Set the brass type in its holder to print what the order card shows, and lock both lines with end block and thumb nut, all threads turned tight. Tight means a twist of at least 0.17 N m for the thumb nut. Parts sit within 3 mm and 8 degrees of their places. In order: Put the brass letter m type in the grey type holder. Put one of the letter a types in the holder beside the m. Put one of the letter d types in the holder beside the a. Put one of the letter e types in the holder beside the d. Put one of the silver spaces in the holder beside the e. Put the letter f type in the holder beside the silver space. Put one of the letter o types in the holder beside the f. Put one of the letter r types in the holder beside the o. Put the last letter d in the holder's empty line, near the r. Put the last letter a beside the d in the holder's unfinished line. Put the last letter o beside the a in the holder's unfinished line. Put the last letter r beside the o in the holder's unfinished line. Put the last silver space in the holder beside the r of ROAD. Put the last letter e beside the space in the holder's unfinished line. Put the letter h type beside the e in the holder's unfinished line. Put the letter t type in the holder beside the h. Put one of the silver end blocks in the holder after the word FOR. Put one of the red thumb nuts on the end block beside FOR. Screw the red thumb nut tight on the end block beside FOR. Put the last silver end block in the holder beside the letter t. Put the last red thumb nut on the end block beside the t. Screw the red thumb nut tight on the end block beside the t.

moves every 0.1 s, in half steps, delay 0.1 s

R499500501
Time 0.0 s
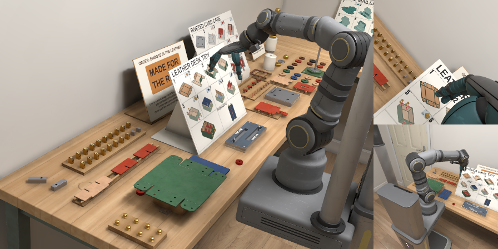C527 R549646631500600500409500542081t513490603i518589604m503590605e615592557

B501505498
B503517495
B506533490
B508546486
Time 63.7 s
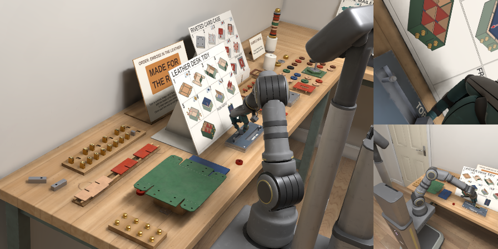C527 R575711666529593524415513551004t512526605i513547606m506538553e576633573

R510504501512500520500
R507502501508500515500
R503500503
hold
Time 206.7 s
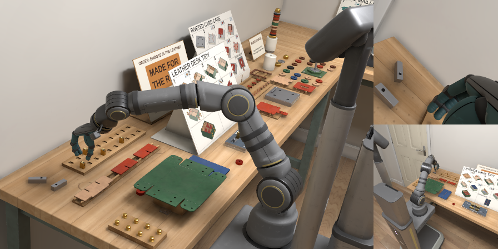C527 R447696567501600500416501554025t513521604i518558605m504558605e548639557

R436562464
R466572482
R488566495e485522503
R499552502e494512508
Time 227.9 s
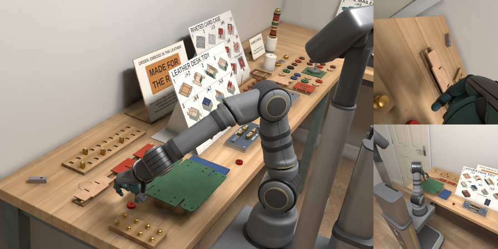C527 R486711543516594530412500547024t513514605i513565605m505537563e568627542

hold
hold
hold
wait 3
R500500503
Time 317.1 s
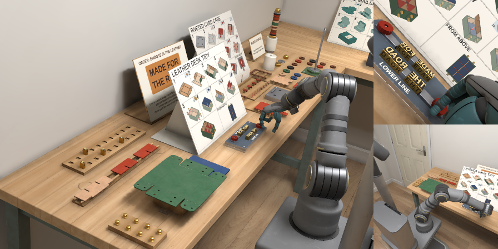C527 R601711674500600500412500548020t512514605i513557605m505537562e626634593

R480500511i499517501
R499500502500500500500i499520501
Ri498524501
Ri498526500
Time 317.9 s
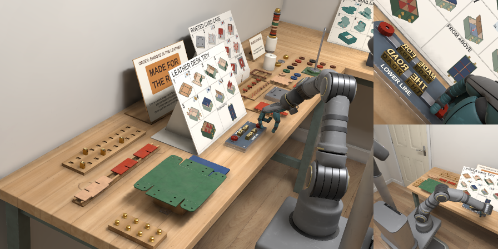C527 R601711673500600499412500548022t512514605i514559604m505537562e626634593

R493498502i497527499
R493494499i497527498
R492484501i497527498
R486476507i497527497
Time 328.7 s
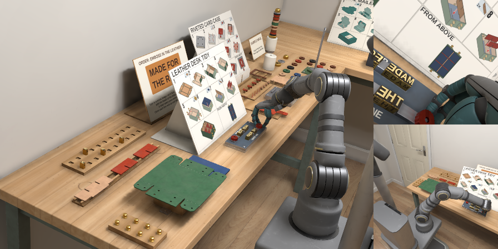C527 R595712681500600500427500569016t509523603i519556605m503548604e622634593

Rt504495500i500506500m501511500
Rt503494500i499505500m501513500
Rt503495501i499502501m500513501
Rt501498501m500505501
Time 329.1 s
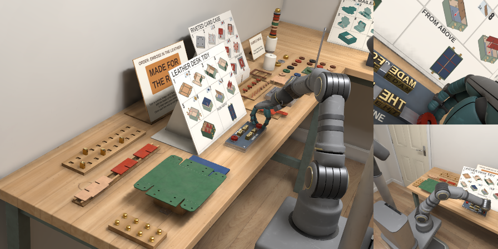C527 R594712680500600500427500568029t512519604i519561605m504558604e622634593

Rt500500501m499500501
Rt499501500
Rm500498500
Rm500499500
hold
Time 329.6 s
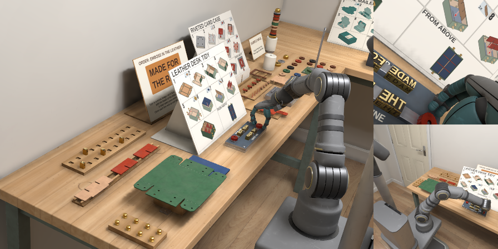C527 R595712680500600500427500568032t513517604i518561606m504562605e622634593

hold
R498500499500484500500
R498500499500468500500
R499500502500454500500
R497500500500450500500
R500500500500448500500
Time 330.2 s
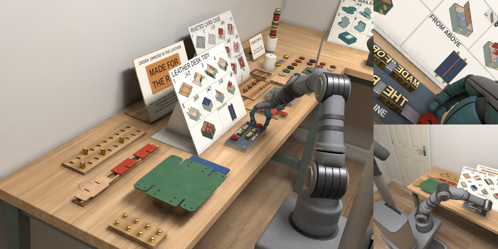C527 R594712680500600500419500558032t513517604i518561606m503562605e623635595

R498500499499448502500
R500500500499448502500
R500500500499448502500
R500500500500448500500
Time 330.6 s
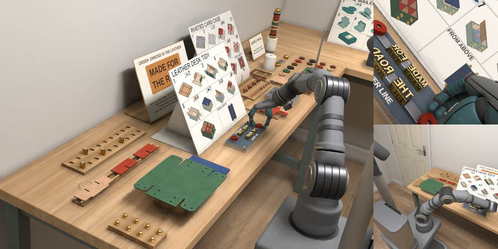C527 R594712680500600500405500532032t513517604i518561606m503562605e625639601

R500500500500450500500
R498500499500450500500
R498500499500450500500
R498500499500448500500
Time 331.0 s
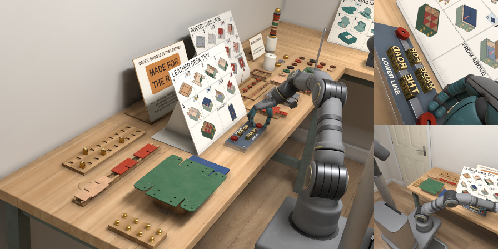C527 R594712680500600500400500504032t513517604i518561606m503562605e626645606

R498500499500448500500
R498500499500448500500
R498500499500452500500
R500500500498466499500
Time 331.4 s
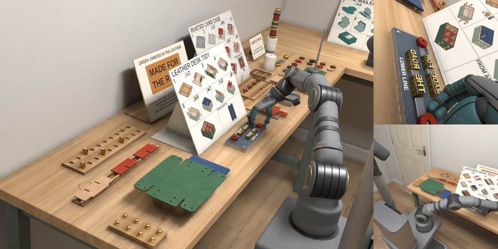C527 R594712680500600500403500475032t513517604i518561606m503562605e626653612

hold
hold
R500500500500498500500
hold
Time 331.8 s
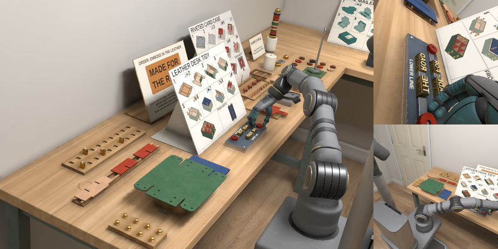C527 R594712680500600500408500461032t513517604i518561606m503562605e624658616

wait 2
Rt500505500i500494500m500495500
hold
R497500500i500494500m500495500
Rt500499500i500499499m500494500
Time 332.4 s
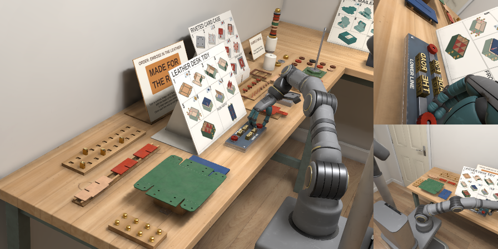C527 R594712680500600500408500461026t513520604i518559606m503558605e625658616

Ri500499499m500495500
Rm500494500
Rm500494500
R500498500500502500500m500494500
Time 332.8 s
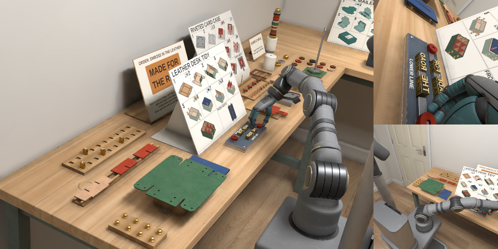C527 R594712680500600500408500461024t513518605i518558605m504552606e624658616

Rt500505500i500498500m500498499
R500500500500504500500t501511498i500494499m500497498
R500500500500512500500t501516496i500491498m500495497
R500500500500524500500t502517495i500489497m500494497
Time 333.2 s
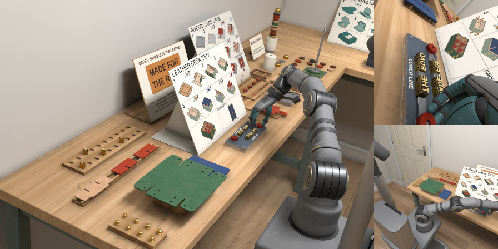C527 R594712680500600500408500462021t513520605i518557605m503550606e625658615

R500498497500532500500t502518494i500489496m501493496
R500498497500538500500t503520494i500488496m501492496
R498498496500540500500t504522492i499487495
R500498497500542500500t505523492m500492496
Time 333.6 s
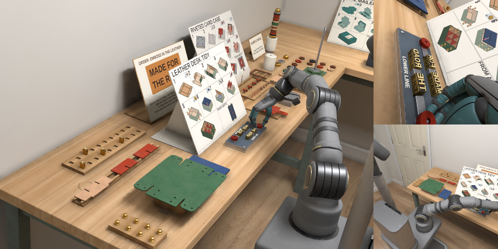C527 R594712680500600500403500476016t511522604i518554605m504549605e626653613

R500498497500542500500
R500498497500542500500t508522492
R498496496500542500500
R498496496500542500500
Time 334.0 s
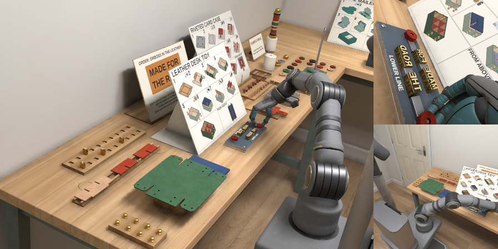C527 R595712680500600500400500499015t508523603i517553604m503548604e627647608

R497496497500542500500
R497498497500542500500
R497498497500542500500t509521492
R497498497500542500500
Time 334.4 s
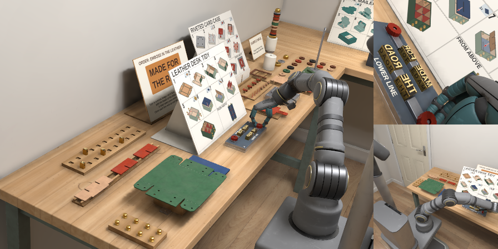C527 R595712680500600500402500521015t508524603i517553604m503549605e626642603

R497498497500542500500t511521492
R498498499500542500500
R498498499500542500500
R497498497500542500500t513521492
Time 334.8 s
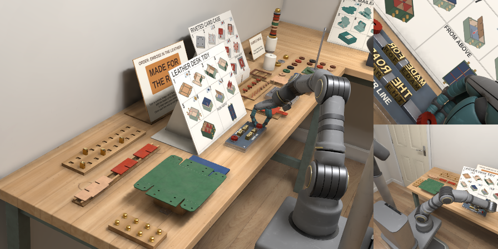C527 R595712680500600500410500543014t508524603i518552604m503550605e625638599

R497496497500542500500
R497496497500540500500
R495498496500530500500
Rt514520493i499488496
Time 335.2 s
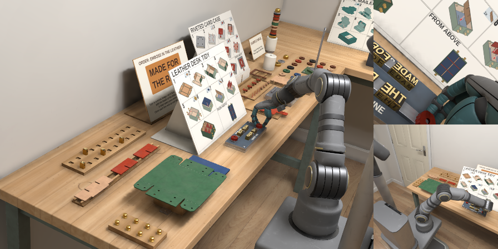C527 R595712681500600500422500562013t508525603i517553604m503549605e623635595

hold
Rt515521492
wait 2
R498498499500500500500t516520492
hold
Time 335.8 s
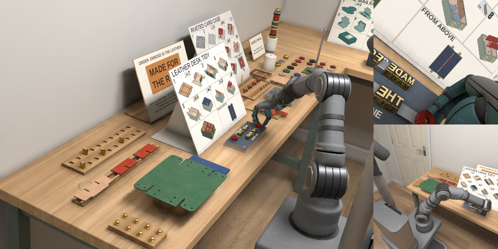C527 R595712681500600501426499568013t508525603i517552604m503549605e623634593

hold
hold
Ri500486495m500499500
hold
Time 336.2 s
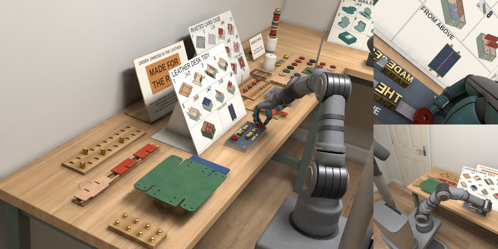C527 R596712681500600501426499567009t511527603i517553604m503542601e623634594

R490498494t507510497i500493497
R488498490t499500500i499500500
R486498488497502500500t500499500i500501500m500501500
Rt501498500i500501500m500502500
R488498492t502498500i500502500m500503500
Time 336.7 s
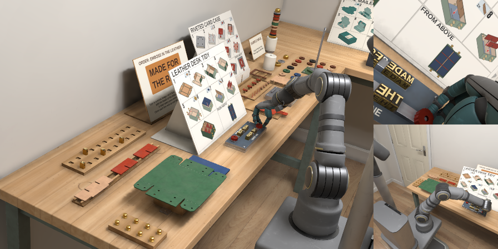C527 R596712681500600501427499568012t509525603i517555605m503543602e623634593

Rt502498500i500502500m500503500
Rt503493501i500507500m500511501
Rt503491501i501507500m500514502
Rt502494501i501505500m500518502
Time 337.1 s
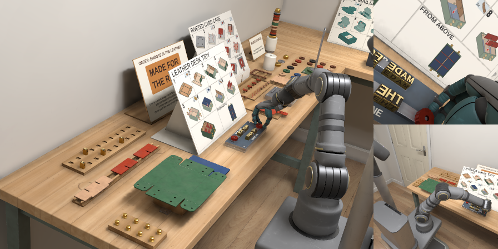C527 R595712680500600500427500568022t512520603i517560605m503550602e623634593

Rt500498501i501500501m501514502
Rm501505501
Rt500501500m500499501
Rt500501500i500499500
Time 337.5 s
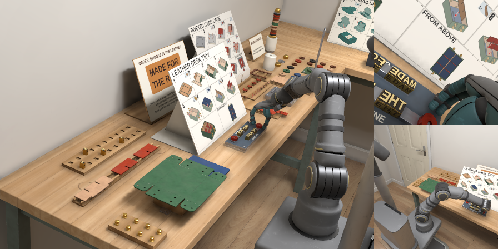C527 R594712680500600500427500568035t512516605i518562606m504564605e622634593

hold
Rm500499500
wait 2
R500500500500486500500
R500500500500470500500
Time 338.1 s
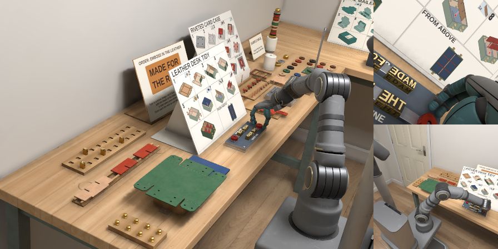C527 R594712680500600500427500568032t513517604i518562606m503562605e622634593

R500500500500458500500
R500500500500454500500
R498500499500454500500
R500500500500454500500
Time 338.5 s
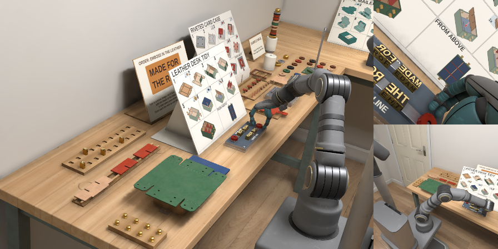C527 R594712680500600500414500551032t513517604i518562606m503562605e624636596

R500500500500454500500
R500500500500454500500
R500500500500454500500
R498500499500456500500
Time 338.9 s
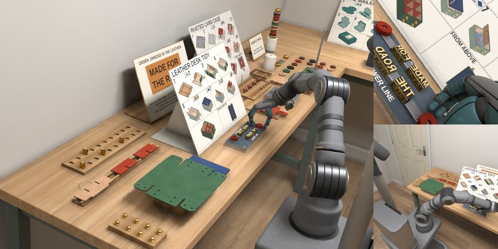C527 R594712680500600500404500527032t513517604i518562606m503562605e626640601

R498500499500456500500
R498500499500454500500
R500500500500454500500
R500500500500456500500
